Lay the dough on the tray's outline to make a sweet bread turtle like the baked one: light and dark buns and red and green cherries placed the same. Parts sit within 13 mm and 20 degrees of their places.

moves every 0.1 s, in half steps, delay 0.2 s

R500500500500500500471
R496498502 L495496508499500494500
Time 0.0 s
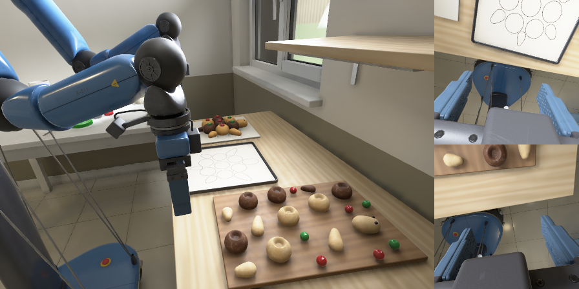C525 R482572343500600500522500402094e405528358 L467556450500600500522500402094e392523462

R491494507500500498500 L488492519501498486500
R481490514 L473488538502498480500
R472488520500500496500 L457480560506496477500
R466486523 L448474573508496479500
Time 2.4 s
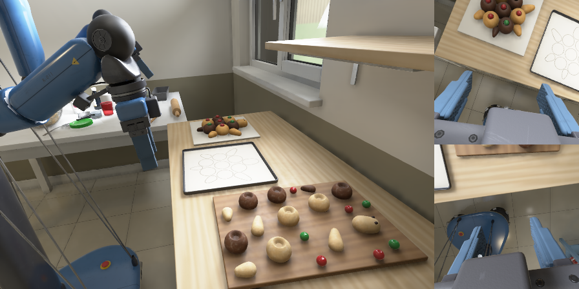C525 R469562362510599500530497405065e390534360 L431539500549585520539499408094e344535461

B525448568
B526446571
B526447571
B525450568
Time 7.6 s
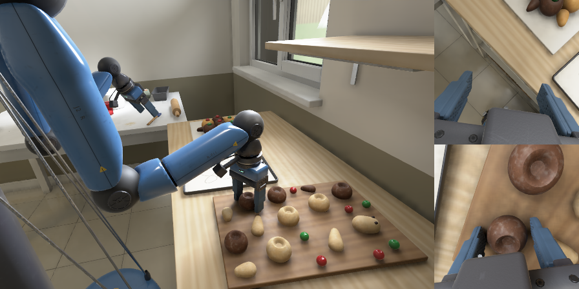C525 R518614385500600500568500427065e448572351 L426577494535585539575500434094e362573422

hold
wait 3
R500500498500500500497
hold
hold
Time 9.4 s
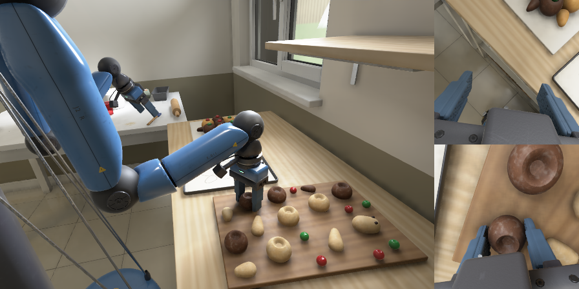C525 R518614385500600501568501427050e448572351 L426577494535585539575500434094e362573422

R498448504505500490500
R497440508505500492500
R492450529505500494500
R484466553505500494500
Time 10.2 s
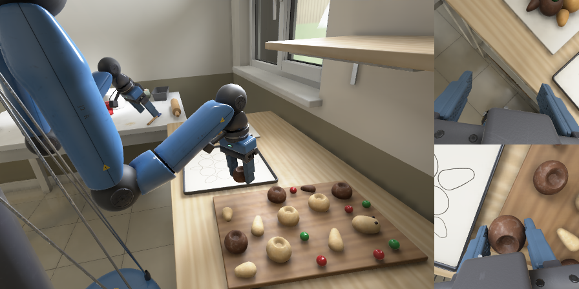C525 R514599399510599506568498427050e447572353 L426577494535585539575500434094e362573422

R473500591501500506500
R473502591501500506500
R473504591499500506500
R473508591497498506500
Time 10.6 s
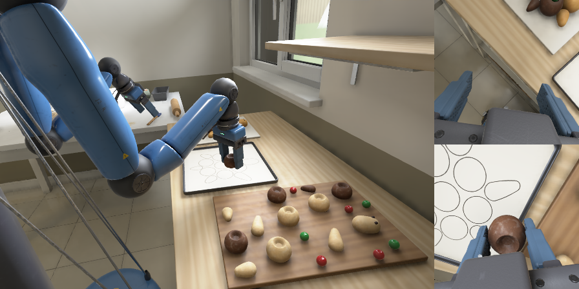C525 R508599419506600506568500427050e452571361 L426577494535585539575500434094e362573422

R473510587495498506500
R475510580495500506500
R481508562496500504500
R487506539498500502500
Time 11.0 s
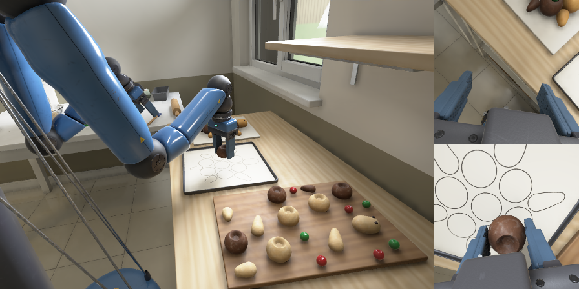C525 R502601439501600502568500427050e457567373 L426577494535585539575500434094e362573422

R494502519
hold
hold
hold
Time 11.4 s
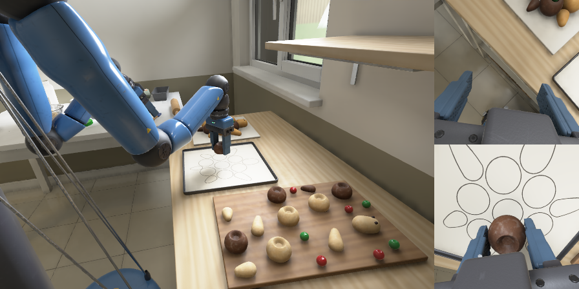C525 R500602446500600500568500427050e459564380 L426577494535585539575500434094e362573422

hold
hold
R500528498
R502554498
R502556498
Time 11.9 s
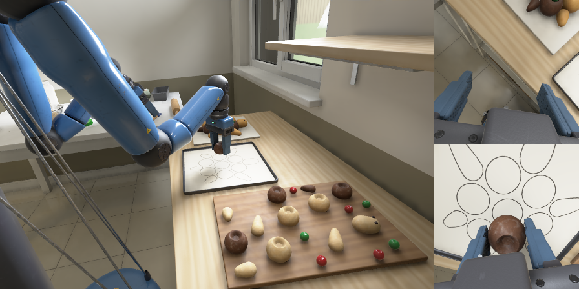C525 R500603446500600500568500427050e459564380 L426577494535585539575500434094e362573422

R500546500
R500530500
R500516500500500500508
R500506500
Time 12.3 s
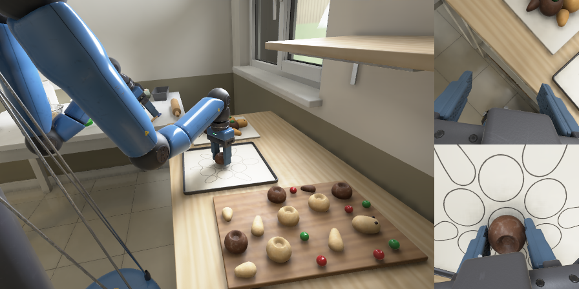C525 R500614446500600500568500427050e458565378 L426577494535585539575500434094e362573422

hold
hold
hold
hold
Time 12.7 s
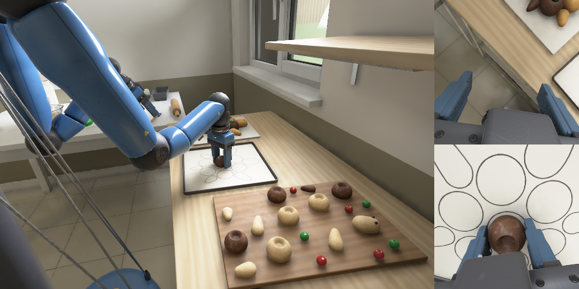C525 R500616446500600500568500427050e458565378 L426577494535585539575500434094e362573422

hold
hold
R500484500
R500466500
R500450500
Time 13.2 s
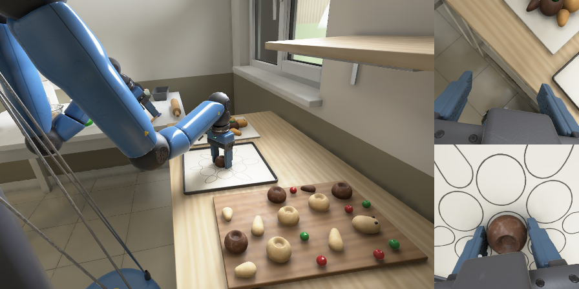C525 R500616446500600500568500427058e458565378 L426577494535585539575500434094e362573422

R502440496500500500507
R514442479
R529454459502500498500
R543474438504500496500
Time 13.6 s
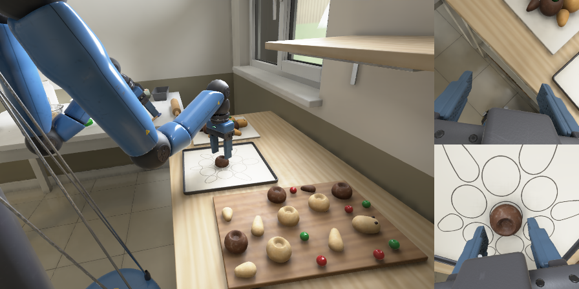C525 R501603444500600501568501427058e459564379 L426577494535585539575500434094e362573422

R556490421504500496500
R559500415502500496500
R559500415
R559500415500500498500
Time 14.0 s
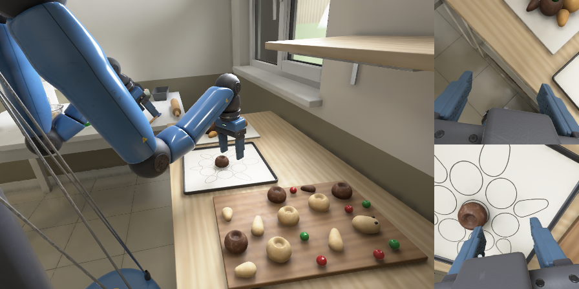C525 R513600428503600503568501427065e460567370 L426577494535585539575500434094e362573422

R559502415
R561506415498500498500
R561510415496500500500
R557512417494500502500
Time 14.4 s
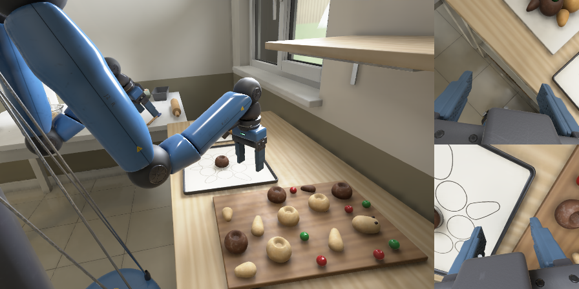C525 R524600411504600504568500427065e461568365 L426577494535585539575500434094e362573422

R554510423494500504500
R541508440496500504500
R525506462
R513504483
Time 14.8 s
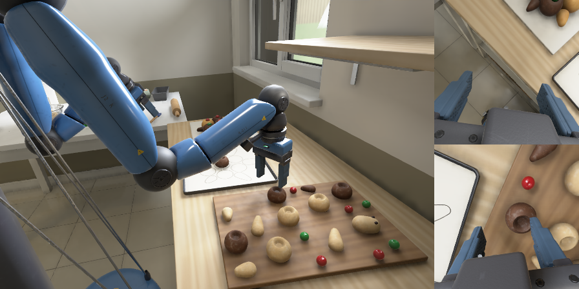C525 R537603393500600501568500427065e468567360 L426577494535585539575500434094e362573422

hold
hold
hold
hold
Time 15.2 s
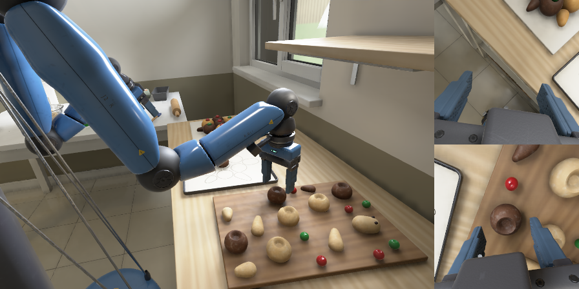C525 R539603390500600500568500427065e468567360 L426577494535585539575500434094e362573422

R500522500
R498542500
R498544500
R500538500500500500491
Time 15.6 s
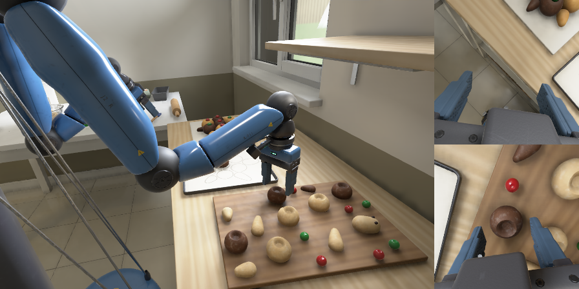C525 R539607390500600500568500427065e468567359 L426577494535585539575500434094e362573422

R500526500
R500514500
hold
hold
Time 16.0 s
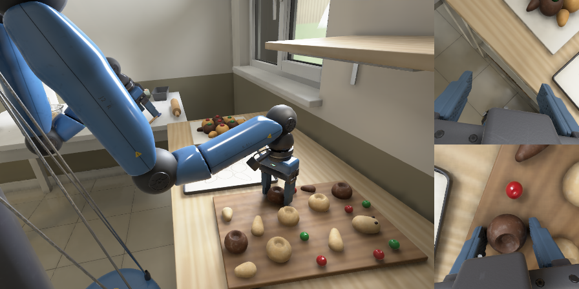C525 R539614390500600500568500427056e466568359 L426577494535585539575500434094e362573422

hold
hold
hold
R500500500500500500497
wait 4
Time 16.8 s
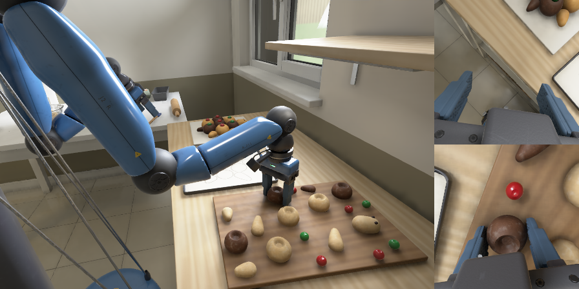C525 R539614391500600500568500427054e466568359 L426577494535585539575500434094e362573422

hold
R500498500500500500497
hold
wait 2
R500484500
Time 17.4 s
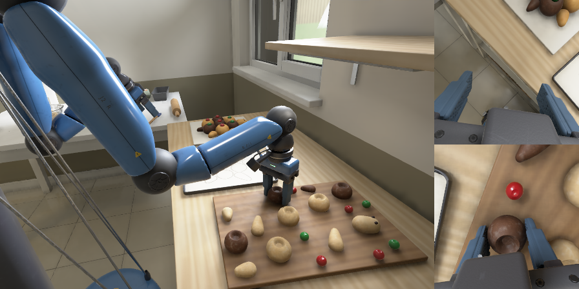C525 R539614391500600500568500427051e466568359 L426577494535585539575500434094e362573422

R500466500
R498454502
R496468500500500498500
R498490500
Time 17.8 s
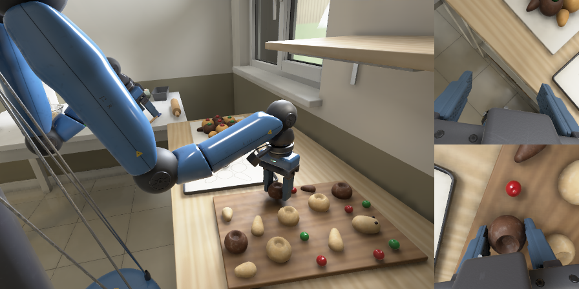C525 R539608391501600500568500427051e467567359 L426577494535585539575500434094e362573422

hold
R500500500
R500496500
R500484500500500498500
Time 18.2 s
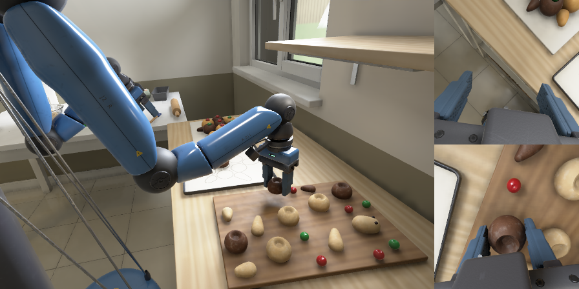C525 R539607391501600500568499427051e467567359 L426577494535585539575500434094e362573422

R498470502502500496500
R487464517504498496500
R477468538503498494500
R463480565502496496500
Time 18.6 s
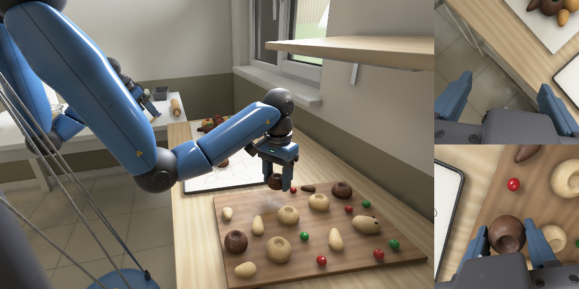C525 R538602391503600501568498427051e467567359 L426577494535585539575500434094e362573422

R451492584502494500500
R448498595500494502500
R446500597500494504500
R446500595500492504500
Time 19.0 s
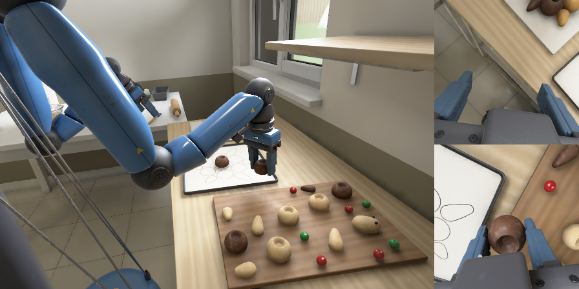C525 R529599407505600503571498429051e464568363 L426577494535585539575500434094e362573422

R446500595500492504500
R446498595498494504500
R444500595496494504500
R444504597498492504500
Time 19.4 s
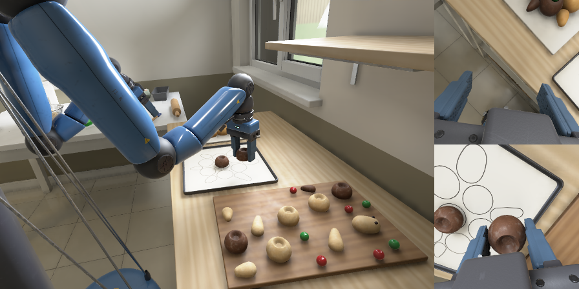C525 R517599428503600502575499433051e463566371 L426577494535585539575500434094e362573422

R446508595500492502500
R448510593500494500500
R451510586500494500500
R461508565502496502500
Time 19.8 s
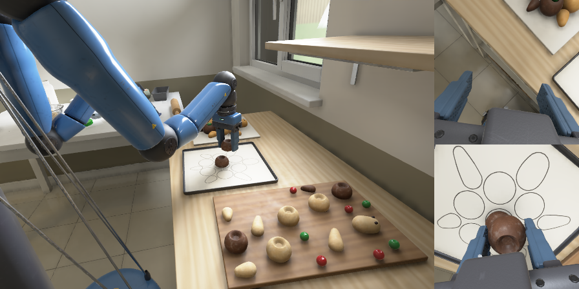C525 R505600449501600500578499438051e463562383 L426577494535585539575500434094e362573422

R475506540502498502500
R490502519
hold
hold
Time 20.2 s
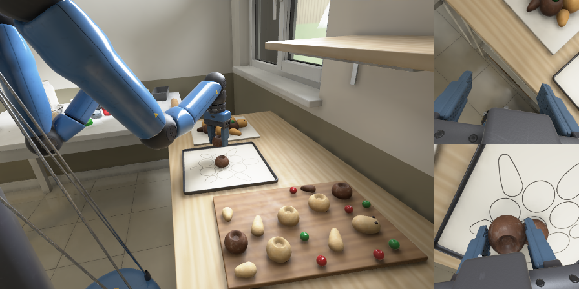C525 R498602462500600500580500440051e462557392 L426577494535585539575500434094e362573422

hold
hold
R500528500
R500554500
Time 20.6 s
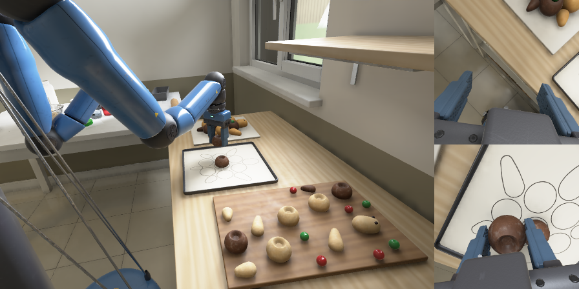C525 R498602462500600500580500440051e462557392 L426577494535585539575500434094e362573422

R500556498
R500546500
R500532500
R500516500500498500508
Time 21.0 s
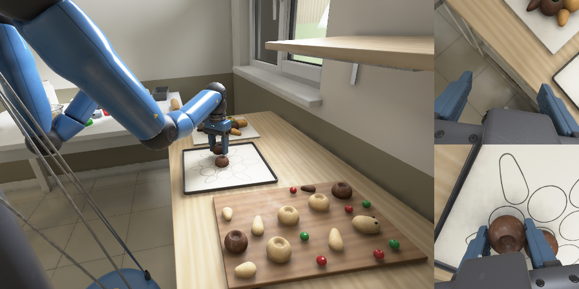C525 R498613462500600500580500440051e461558391 L426577494535585539575500434094e362573422

hold
R500500500
hold
hold
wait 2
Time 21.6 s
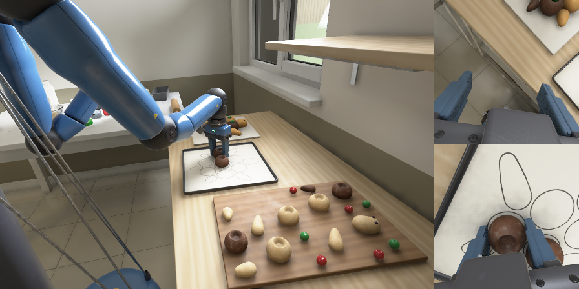C525 R498616462500600500580500440051e461558391 L426577494535585539575500434094e362573422

hold
hold
hold
R500484500
R500466500
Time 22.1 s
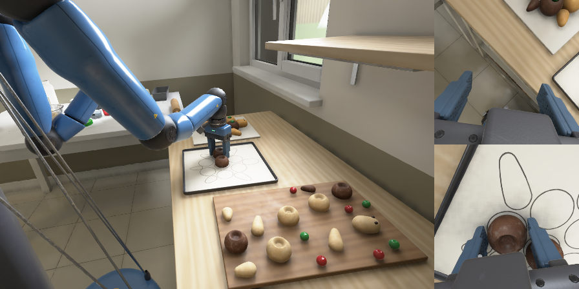C525 R498616462500600500580500440059e461558391 L426577494535585539575500434094e362573422

R500448498
R503440494500502500507
R516444479500504500500
R533454461500508500500
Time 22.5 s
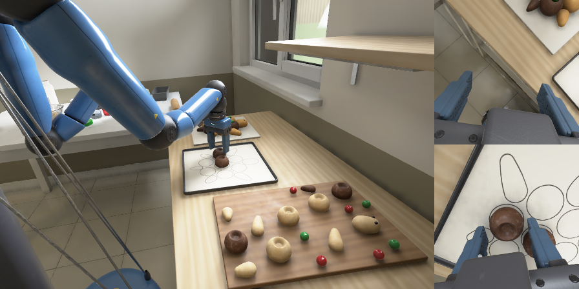C525 R498607462500600500580500440059e461558391 L426577494535585539575500434094e362573422

R551474440500512500500
R564494422500514500500
R567500416500514500500
R567500416500514500500
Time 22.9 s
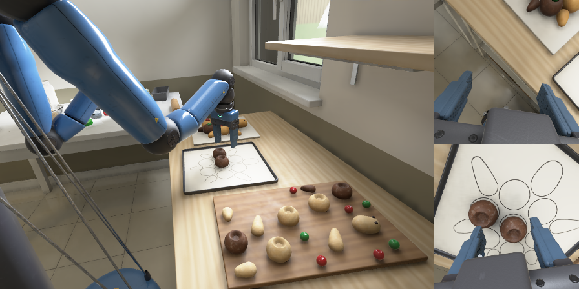C525 R506599452500600501576500435066e464559387 L426577494535585539575500434094e362573422

R567500416498516500500
R567500416498516500500
R569500418500516498500
R569500418500516498500
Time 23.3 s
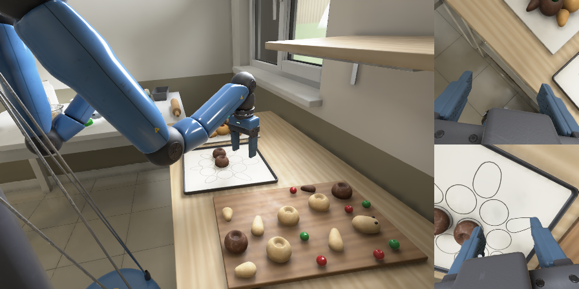C525 R522600433500600501567501426066e468562378 L426577494535585539575500434094e362573422

R567500416498514500500
R567500416498514500500
R569500418500516500500
R569500418500516500500
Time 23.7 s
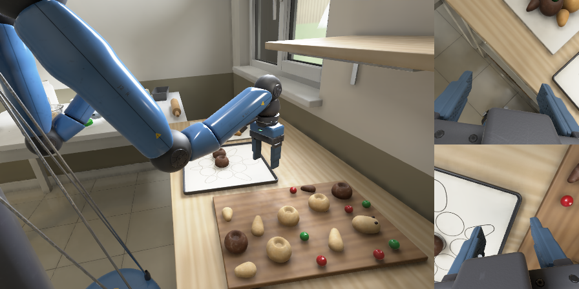C525 R539600412500600500557500418066e474562370 L426577494535585539575500434094e362573422

R567504416498516498500
R567510416498514498500
R568510420500514500500
R562510425500514500500
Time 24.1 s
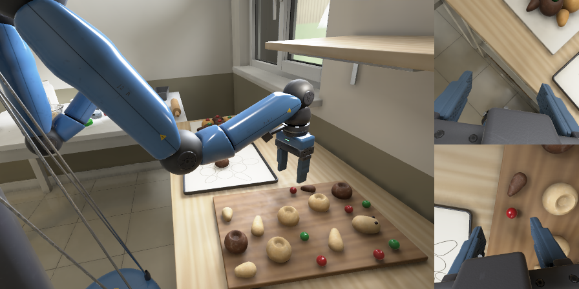C525 R554601394500600500547500412066e482560364 L426577494535585539575500434094e362573422

R547508442500510498500
R529506463500508498500
R513502485
R502500496498500500500
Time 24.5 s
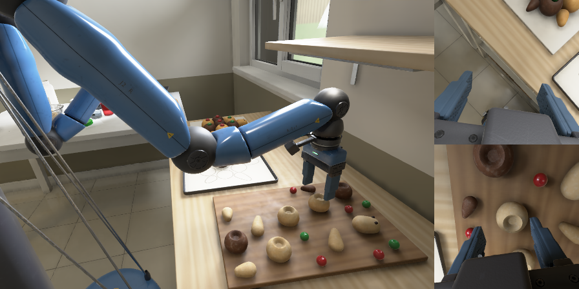C525 R564603381500600501540501408066e488557360 L426577494535585539575500434094e362573422

hold
hold
R498522500
R498544500
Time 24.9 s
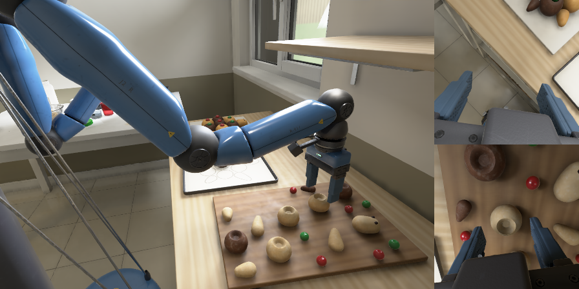C525 R565603380500600500539500408066e489556360 L426577494535585539575500434094e362573422

R498546500
R498536500500500500490
R498524500
R500514500
